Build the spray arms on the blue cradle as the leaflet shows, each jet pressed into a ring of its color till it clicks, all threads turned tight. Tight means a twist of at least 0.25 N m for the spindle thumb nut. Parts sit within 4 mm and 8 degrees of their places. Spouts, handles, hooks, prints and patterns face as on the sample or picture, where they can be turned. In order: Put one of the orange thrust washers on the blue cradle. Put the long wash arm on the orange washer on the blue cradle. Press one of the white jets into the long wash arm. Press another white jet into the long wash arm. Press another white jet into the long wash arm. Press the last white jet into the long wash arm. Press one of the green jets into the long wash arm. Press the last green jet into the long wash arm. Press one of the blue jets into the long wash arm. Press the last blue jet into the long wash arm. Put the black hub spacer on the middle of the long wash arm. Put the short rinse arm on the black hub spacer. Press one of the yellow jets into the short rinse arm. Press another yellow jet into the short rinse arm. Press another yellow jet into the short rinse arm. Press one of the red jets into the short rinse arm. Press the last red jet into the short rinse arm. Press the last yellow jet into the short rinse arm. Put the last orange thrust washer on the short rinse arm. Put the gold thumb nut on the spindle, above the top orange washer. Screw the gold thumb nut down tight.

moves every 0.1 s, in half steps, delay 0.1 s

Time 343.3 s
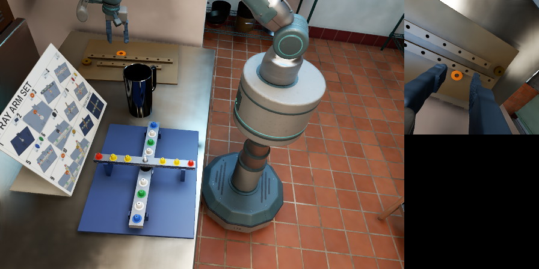C550 R420691538486599506402488482050e514586512

R498564575503522499500
R499572551503520499500
R500568527502514501500
R503554508504506502500
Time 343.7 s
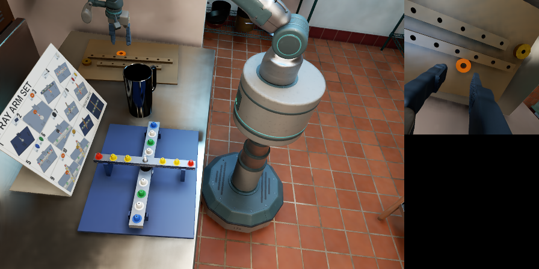C550 R420705552489599509401490497050e509597520

R504538500
R502520496502500501500
hold
hold
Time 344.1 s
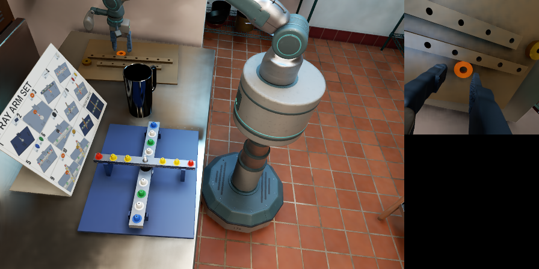C550 R420712553489599510401489498050e507602521

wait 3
R502498496
R503498495
hold
hold
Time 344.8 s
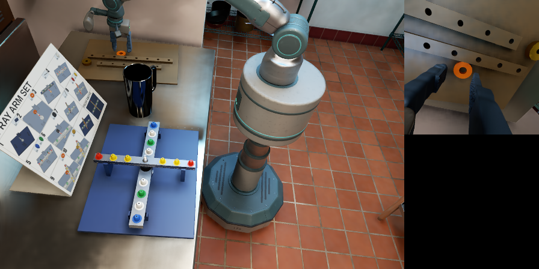C550 R420712552489599510401489498050e507602521

hold
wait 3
R498512499
R496524498
R501528498
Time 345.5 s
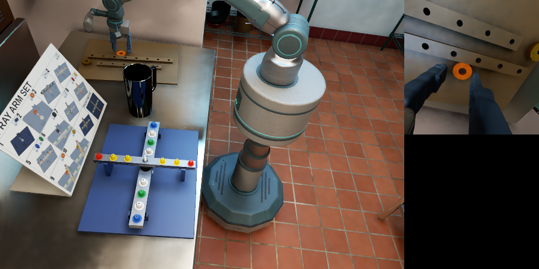C550 R419714552489599510401489498050e506603521

R504518500
R507510499
hold
R501502498500500500485
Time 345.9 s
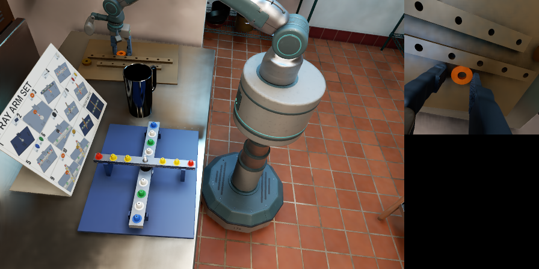C550 R419718552489599510401489498050e505605521

hold
hold
hold
R501500498
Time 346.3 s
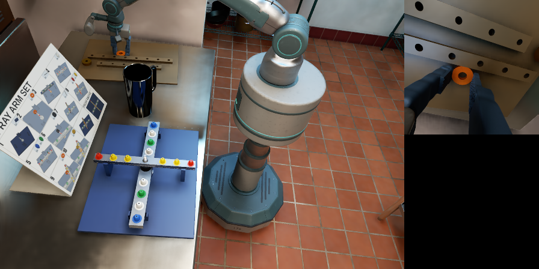C550 R419718552490599510401490498039e505606521

hold
R501500498501500503494
hold
hold
R501480498
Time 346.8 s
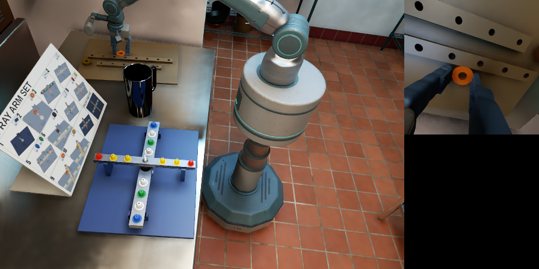C550 R419718552489599510401489498039e505606521

R502456496
R503424486
R504408470500498500500
R502408447
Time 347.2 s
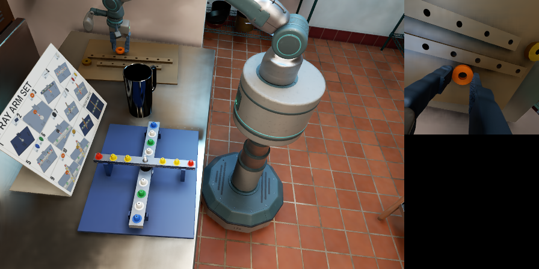C550 R419713552488599510401488498039e507600520

R500420424499496497500
R500438406499496497500
R500452397500496500500
R501466391500496500500
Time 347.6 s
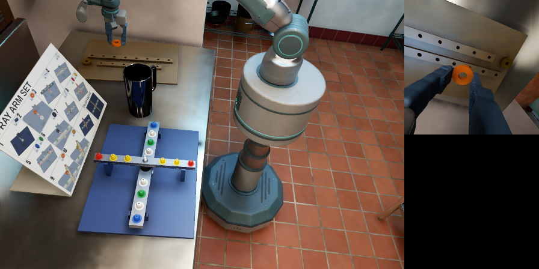C550 R419694537489599510401489496039e511589512

R500474388
R500480388498496499500
R502482389
R502480389
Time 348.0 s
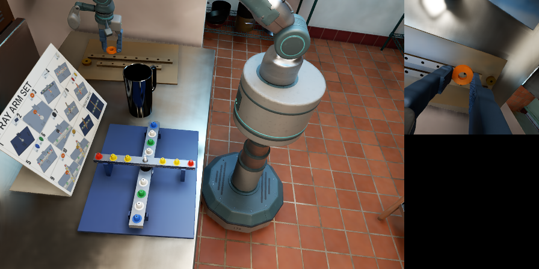C550 R419688514488599510401489493039e513584500

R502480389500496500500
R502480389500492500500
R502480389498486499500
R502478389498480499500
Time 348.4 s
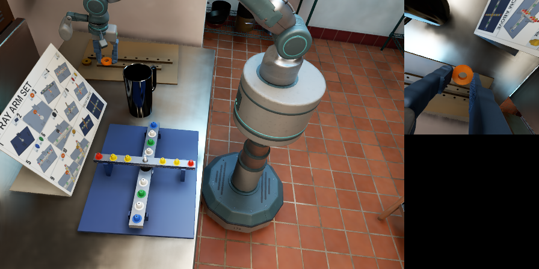C550 R419685490488599510401489490039e514583488

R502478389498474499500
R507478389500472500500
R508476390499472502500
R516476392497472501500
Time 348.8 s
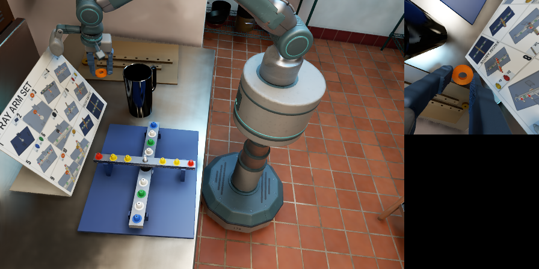C550 R419681469488599508404490475039e515583478

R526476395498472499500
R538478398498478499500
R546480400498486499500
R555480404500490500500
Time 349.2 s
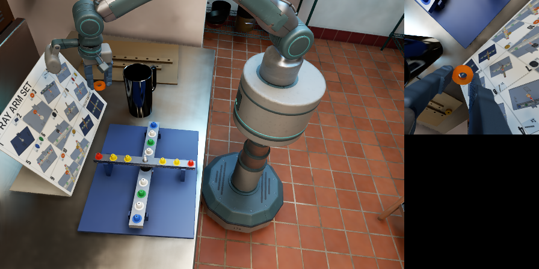C550 R424676443486599505411490455039e519581468

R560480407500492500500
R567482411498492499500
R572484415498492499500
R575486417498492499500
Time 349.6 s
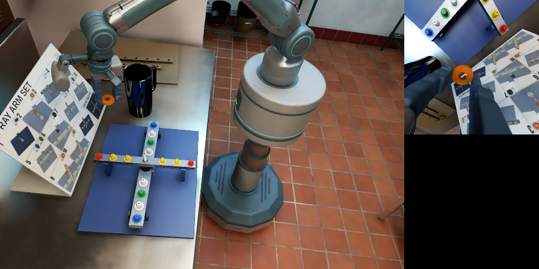C550 R436673423486599504414490450039e527577459

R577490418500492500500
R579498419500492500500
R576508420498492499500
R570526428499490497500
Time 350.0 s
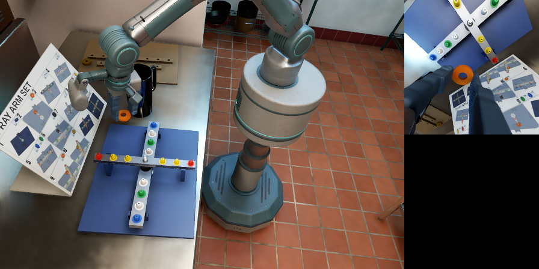C550 R452672405485599503417489445039e535572452

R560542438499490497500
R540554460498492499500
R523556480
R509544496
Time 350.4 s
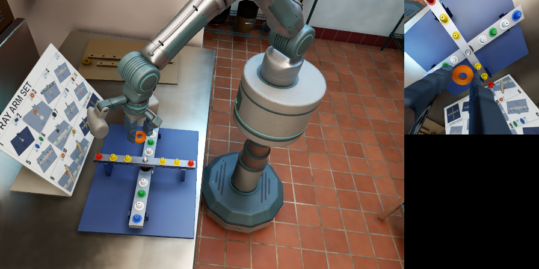C550 R464680392486599502421490439039e539574445

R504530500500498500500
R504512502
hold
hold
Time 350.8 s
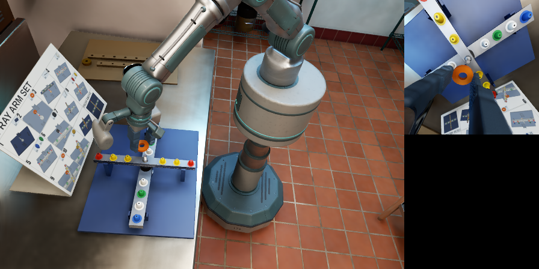C550 R465688391486599502422490438039e538577443

hold
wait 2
R503498504
R502498505
hold
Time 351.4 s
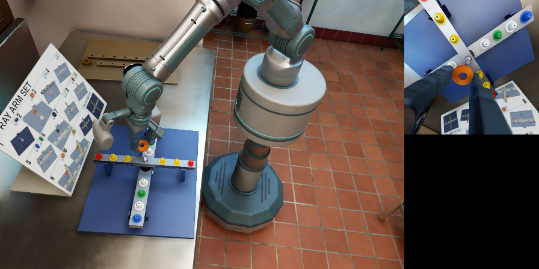C550 R465688391486599502422490438039e538577443

hold
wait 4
R509500487499500502500
R516504472
R517518471501500503500
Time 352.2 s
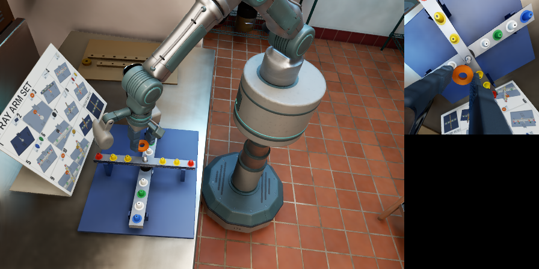C550 R465688390486599502422490438039e538577443

R513530479501500503500
R508536493
R504532500
R504528502
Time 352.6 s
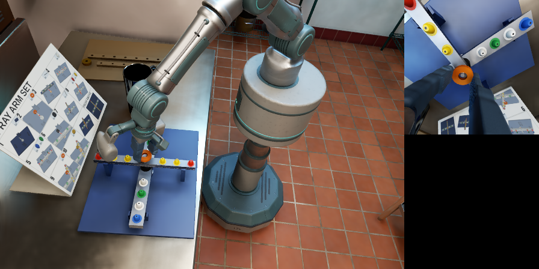C550 R467694385484599502422489438039e538580439

R504520502
R502508501
hold
hold
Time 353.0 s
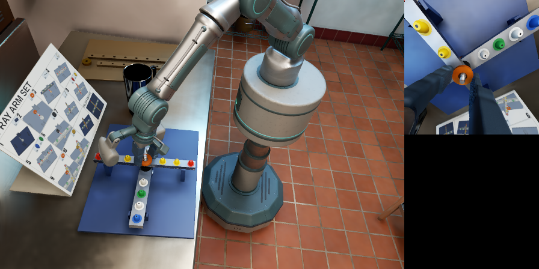C550 R468698385484599502422489438039e537582438

R502500501500500500511
hold
hold
hold
hold
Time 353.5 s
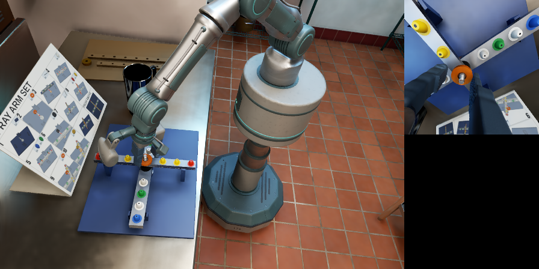C550 R467699385485599502422489438050e536582438

hold
R504488502
R504470502
R503446504499500502500
R501428503
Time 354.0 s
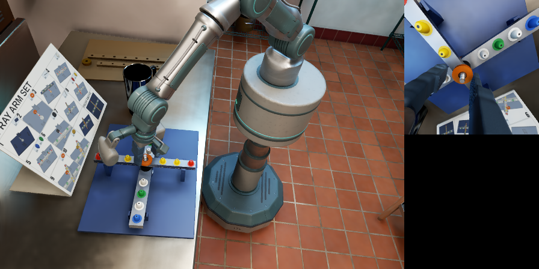C550 R468698385485599502422489438050e537581438

R500412504502494501500
R498398508502486501500
R496392516504482502500
R492390525504478502500
